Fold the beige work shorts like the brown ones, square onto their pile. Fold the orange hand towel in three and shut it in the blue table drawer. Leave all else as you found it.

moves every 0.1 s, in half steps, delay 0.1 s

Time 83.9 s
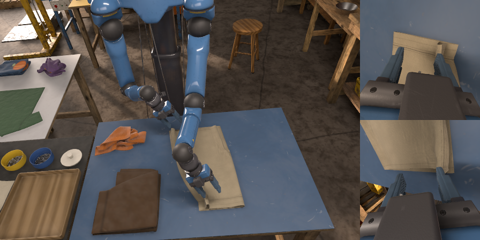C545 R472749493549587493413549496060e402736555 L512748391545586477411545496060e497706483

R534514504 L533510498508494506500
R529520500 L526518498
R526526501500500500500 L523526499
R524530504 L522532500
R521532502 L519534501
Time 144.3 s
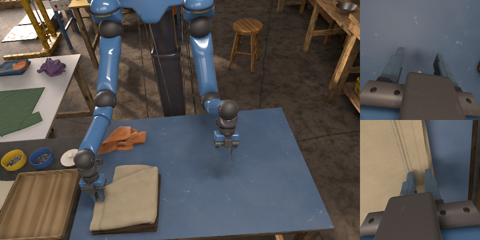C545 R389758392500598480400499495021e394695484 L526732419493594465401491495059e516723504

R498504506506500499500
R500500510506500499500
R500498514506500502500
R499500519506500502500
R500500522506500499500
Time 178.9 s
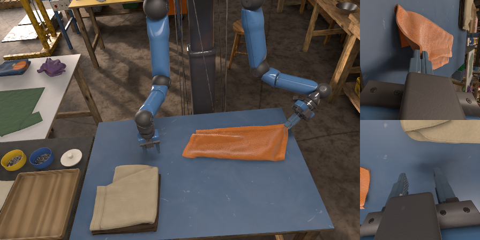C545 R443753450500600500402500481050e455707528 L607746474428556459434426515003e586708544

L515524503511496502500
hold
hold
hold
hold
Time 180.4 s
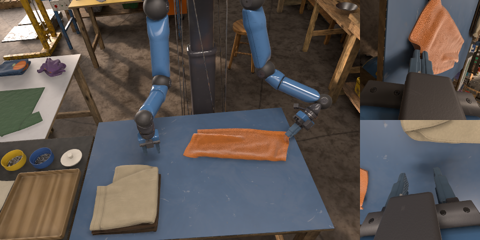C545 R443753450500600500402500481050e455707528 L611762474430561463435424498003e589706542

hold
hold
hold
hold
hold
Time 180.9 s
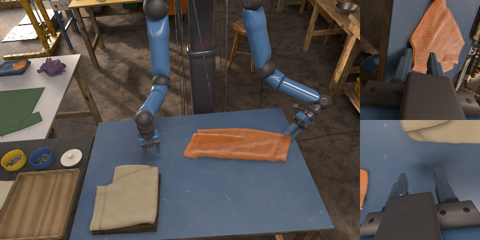C545 R443753450500600500402500481050e455707528 L611763474430562463436424494035e589706541

L500498500
L503494499
L507488500
L513484502
L517484507500500500503
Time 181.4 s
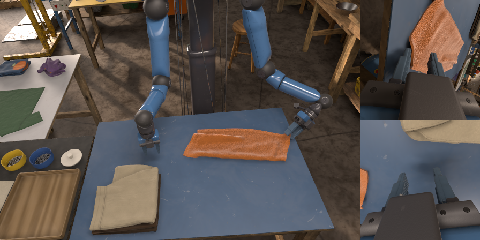C545 R443753450500600500402500481050e455707528 L612762474430562463436424494035e590706541

L520482509
L523482513500500500505
L528480516
L529482517
L519488511
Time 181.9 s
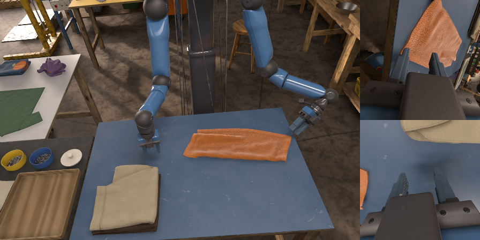C545 R443753450500600500402500481050e455707528 L618756477430562463436424494040e593705541

hold
hold
L499500502
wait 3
L492482497508496496500
L483466496514492490500
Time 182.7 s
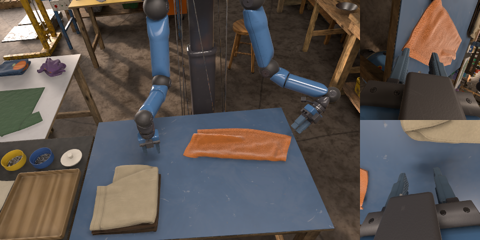C545 R443753450500600500402500481050e455707528 L620755478431562463436424493040e593706542

L479462495516490487500
L475462495516490487500
L472466495516490487500
L469472496518490488500
L466480496517490490500
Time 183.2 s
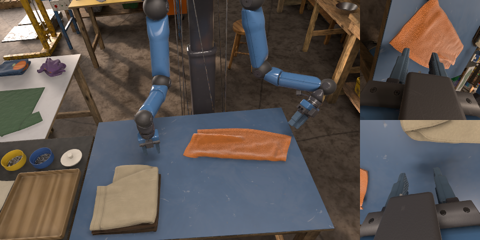C545 R443753450500600500402500481050e455707528 L613745477443576469428435475040e583708545

L462488496515492488503
R499500502498502499500 L457494495507504486500
R497500505496504499500 L452498496500518486504
R494498508496504499500 L445500496497524486500
R494498513497504501500 L437500496497524486506
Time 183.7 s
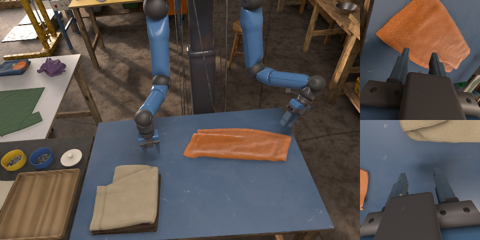C545 R443753451500600498402500483050e455708530 L601743476453585477419448473044e576710548

R490498518497504501500 L433500495497524483500
R488498521496504499500 L427500494497522483500
R486498524496504499500 L421500495496522485500
R484498528496504499500 L417500494497524486504
R483498532496504499500 L414500495497524486500
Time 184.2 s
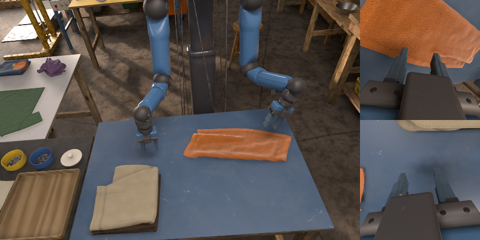C545 R439752456501600494401500486050e456709537 L581744475462591484408461494050e569711554

R480496533496504499500 L414500495496522485500
R480496537497504501500 L412502494496522485500
R477498540497504501500 L412500494497524486503
R476498542496504499500 L414500495498524484500
R475496544496504499500 L417502494498522484500
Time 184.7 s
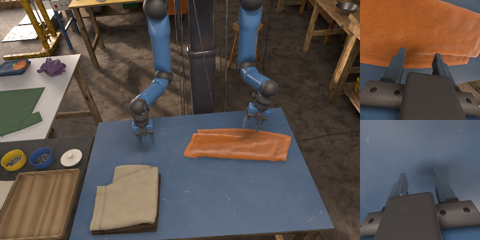C545 R434752466501600490400500490050e458711547 L557744473474596489404476516053e567711556

R473496547497504501500 L420502494497522486500
R472496549497504501500 L422502493497522486500
R471496550496504499500 L427502494500514490500
R473496547 L430502493502504494503
R483498529498502499500 L432506493503500495500
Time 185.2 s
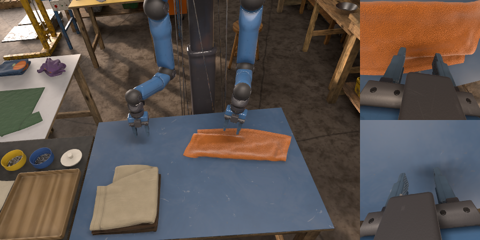C545 R426751480501599486400500494050e462711557 L536745471485598491406488533053e564710549

R493500510500502500500 L432508493503500495500
L432508493503500495500
R501500498 L434510491503500495500
L434512491503500495500
L434512491503500495500
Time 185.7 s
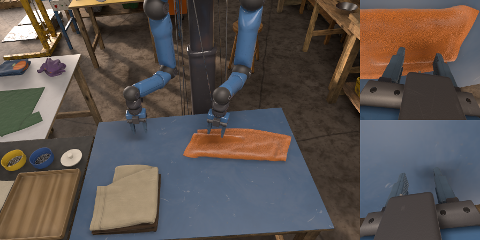C545 R425751482501599486400500495050e463710558 L517747469491599495406493532056e557708540

L435514492503500495500
L435514492503502495500
L436516490503502495500
L437516489503500495500
L439516490503500495500
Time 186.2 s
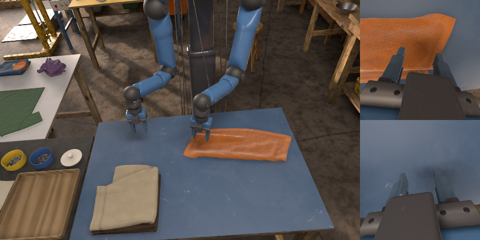C545 R425751482501599486400500495050e463710558 L500751467496600498406497533056e549705533

L442514492503500495500
L465508495
hold
hold
hold
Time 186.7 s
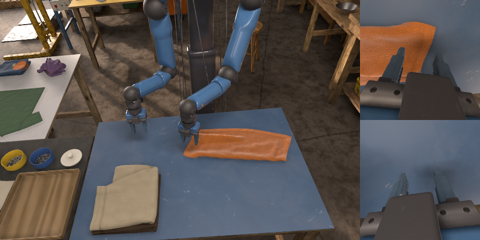C545 R425751482501599486400500495050e463710558 L489754465500600500405500532056e540701526

L502500501
hold
hold
hold
hold
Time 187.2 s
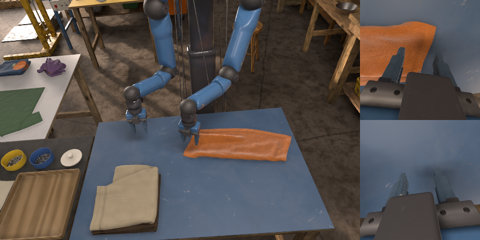C545 R425751482501599486400500495050e463710558 L489754465499600500405499532056e541701527

hold
hold
L501516484499502497500
L501534470499504497500
L500538471500504500500
L500534478500504500500
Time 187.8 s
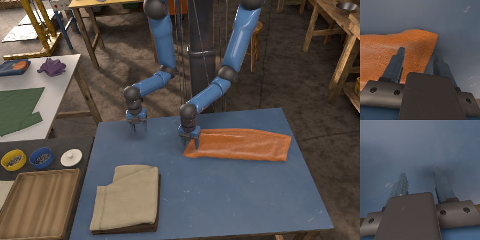C545 R425751482501599486400500495050e463710558 L489760461500600500406500534056e539699523

L501532488
L501530498
L499528502
L499526502
L500516500
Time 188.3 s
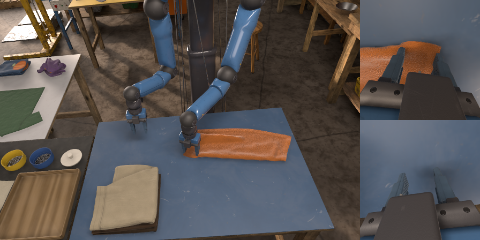C545 R425750482501599486400500495050e463710558 L489768459501600500407501536056e538698521

hold
L501502498500500500497
L502500501500500500496
L501500503500500500509
hold
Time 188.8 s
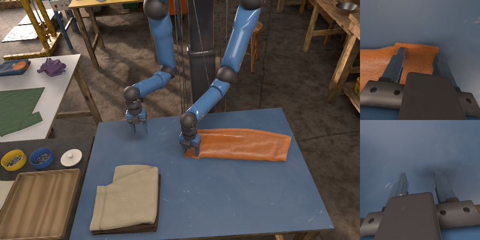C545 R425751482501599486400500495050e463710558 L490769459501600500407501536056e538698521

L500498500
hold
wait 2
L500500500
L500504500
L500506500
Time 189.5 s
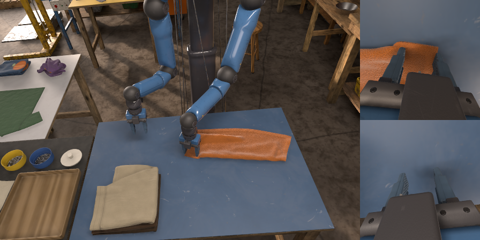C545 R425751482501599486400500495050e463710558 L489769459501600500407501536055e538698521

L500506500
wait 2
L500506500
hold
L502506501500500500493
L504504498
L507506497500500500490
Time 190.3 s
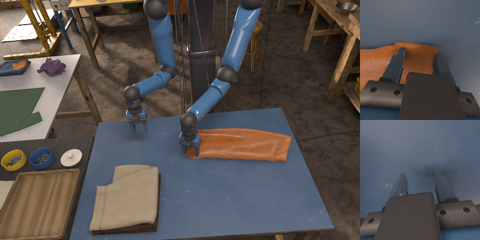C545 R425750482501599486400500495050e463710558 L489770459501600500407501536055e538698521

L508506498500500500492
L508504498500500500490
L508506498
L507506500500500500492
L507506500
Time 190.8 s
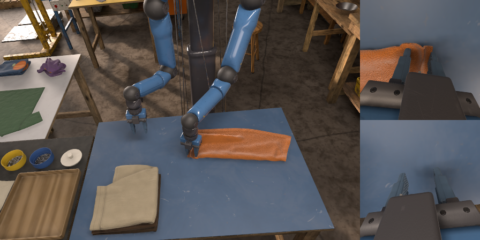C545 R425751482501599486400500495050e462710558 L491770458500600499406501535029e539698521

L508506498501502498493
L510506500
L511506498500500500490
L517506497500500500490
L517508497502500501494
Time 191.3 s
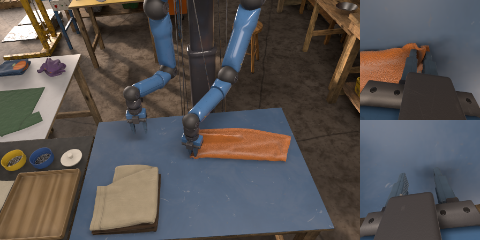C545 R425751482501599486400500495050e462710558 L493770458500600499407501536013e540699521

L511506498501500498494
L506508502501500498495
L503508502
hold
hold
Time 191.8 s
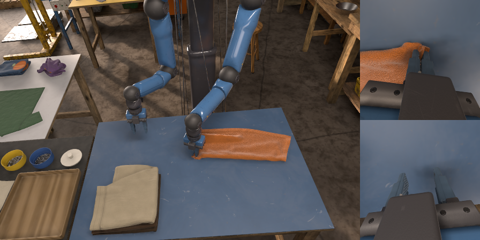C545 R425750482501599486400500495050e463710558 L495769457500600500407500536006e541699521

hold
R506502499 L504488498
R512502501503500499503 L508468496
R517500504504500501500 L512460493
R521498505504500501505 L517460492
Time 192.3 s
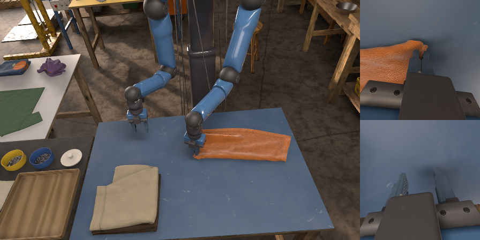C545 R427751482500599488400500495050e463710559 L496764456500600500407500536005e542699522

R527500506 L526466491501498506500
R529500507503500499500 L536472490500496510500
R532500507 L547476488499496512500
R535502505503500499500 L558480486499496512500
R542502507504500501500 L563482485500496514500
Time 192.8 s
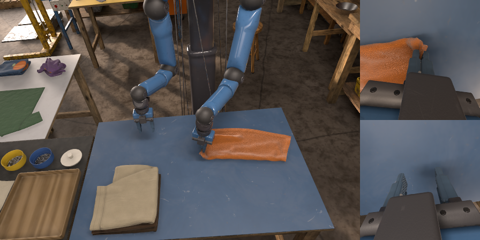C545 R434751484501599490400500495055e463710561 L505756454493600500406493534005e547702523

R548502508504500501500 L566482485500496514500
R555502508 L562484487499496512500
R559504509503500499500 L554488488499496512500
R564504510 L539492493499496512500
R568504510503500499500 L525494495499496512500
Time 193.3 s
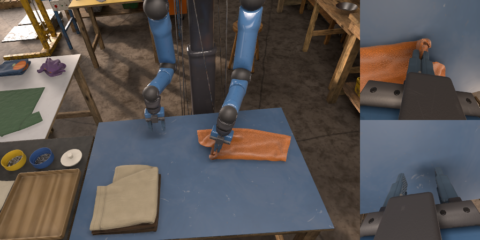C545 R449752486500600494400499495055e462710566 L522752450480598499407481530005e556704526

R573504511504500501500 L512498496500498507500
R577504511
R584506511504498498500
R590506513504500498500
R595504514504500498500 L500498500
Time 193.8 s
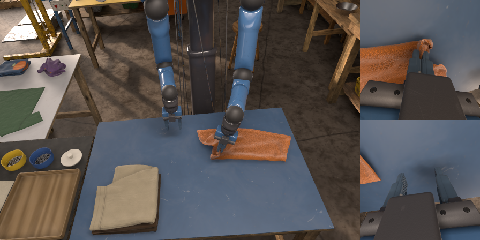C545 R470753489499600497400499495055e457709568 L524752449476597499407478529005e558705527

R599504514504500498500
R605506513504500498500
R600506513 L500500500
R563502507503500499500
R521500502
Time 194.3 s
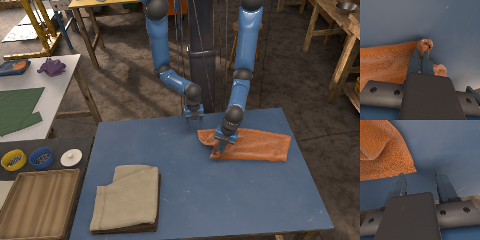C545 R497755493499600500400499495055e455710559 L524752449476597499407478529005e558705527

hold
hold
R522516500
R542534499499500497500
R540538498
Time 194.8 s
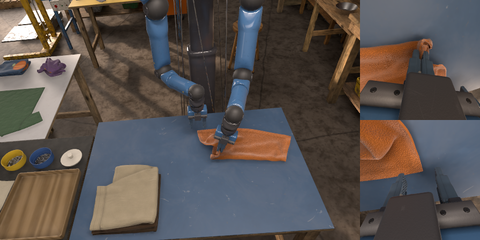C545 R501757493500600500400500495055e455710558 L524752449476597499407478529005e558705527

R530534499
R519532501
R509530501
R504528501
R503524499
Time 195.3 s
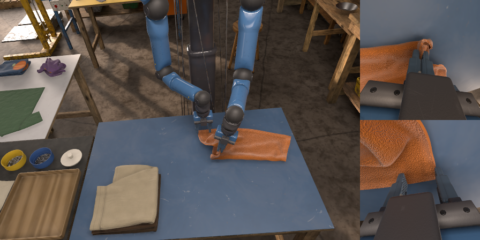C545 R507767492500600500400500495055e457711555 L524752449476597499407478529005e558705527

R502514501
hold
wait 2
R500500500
R500504500
R500506500
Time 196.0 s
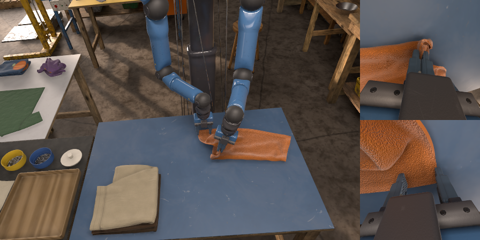C545 R507769493501600500400501495055e457711555 L524752449476597499407478529005e558705527

R500504500
R500506500
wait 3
R502504501500500500492
R504504501
R504506501500500500490
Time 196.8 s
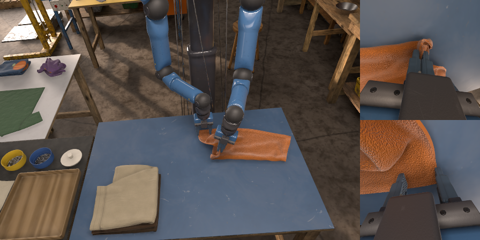C545 R507770493501600500400501495055e457711555 L524752449476597499407478529005e558705527

R506506502500500500492
R507504500500498500490
R507506500
R506506502500500500490
R506506502500500500490
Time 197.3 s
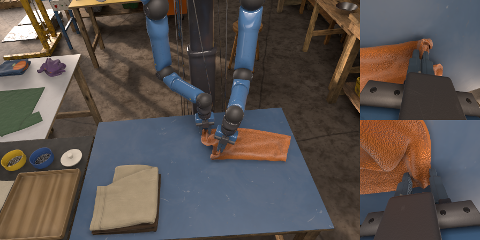C545 R509770493501600499400501494035e458711554 L524752449476597499407478529005e558705527

R506506502502500501494
R506506502
R509506501500500500490
R513506502500500500490
R512506503500500500495
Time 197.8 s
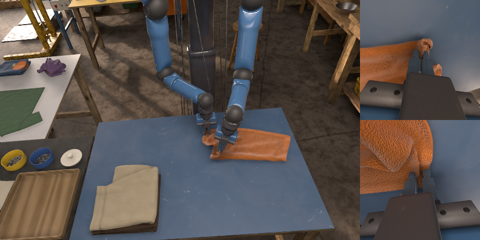C545 R511770493501600499400501494010e459711553 L524752449476597499407478529005e558705527

R506506502500500500495
R502504501
hold
hold
R500504500501500498490
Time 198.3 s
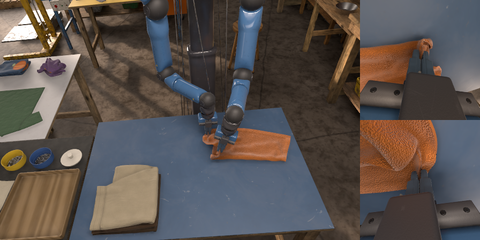C545 R512770493500600499400500494006e459711553 L524752449476597499407478529005e558705527

hold
hold
hold
R497482493496496499500 L506488492498490499500
R495458487489492498500 L512476486498480496500
R494446484488488497500 L516470484497478493500
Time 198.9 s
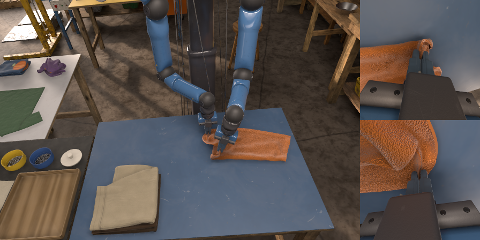C545 R512768492501600499400501493005e459711553 L524751449477597497406478527005e558705527

R494446481488488497500 L516468484497478493500
R495448479488488497500 L516468484496476495500
R496448478487488498500 L520468482495476494500
R497450476486484503500 L522470481492472497500
R498450474486480507500 L525470481490466500500
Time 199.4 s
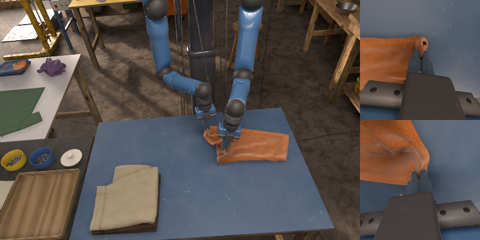C545 R511753487505599487402503482005e457711555 L529742444484598489401484506005e558704525

R500452476487476508500 L530470481487466501500
R499452473486476510500 L532470481486466503500
R499452470484476509500 L535470480488464504500
R499454470484478509500 L535470480488464504500
R498456467484478509500 L533470479486466503500
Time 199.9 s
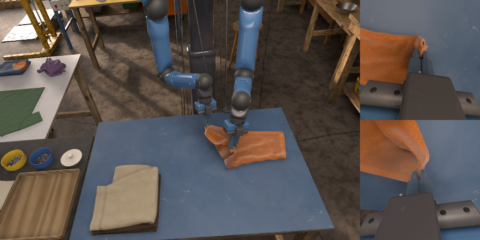C545 R510739479502596473409491460005e461711551 L538733438488595472406481473005e561705527

R499454466484476509500 L535470478487466501500
R499454466484476509500 L532468478489466502500
R498454464484478509500 L529466479488466504500
R499454463483478510500 L523464480486464503500
R497454462485476512500 L518462481488466504500
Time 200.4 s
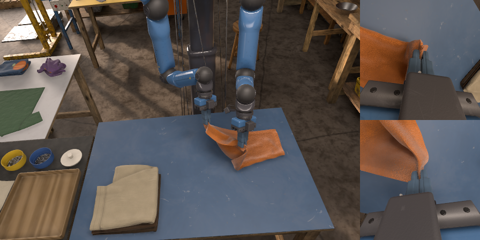C545 R510727470502592461419478445005e464710547 L546725432496592460418475449005e561705527

R495452458486478510500 L511460481488472507500
R493452457488482511500 L508460481488478511500
R491450453488482514500 L508458481487482513500
R489450449488482514500 L508454481487482513500
R486452447487480513500 L508452481488482514500
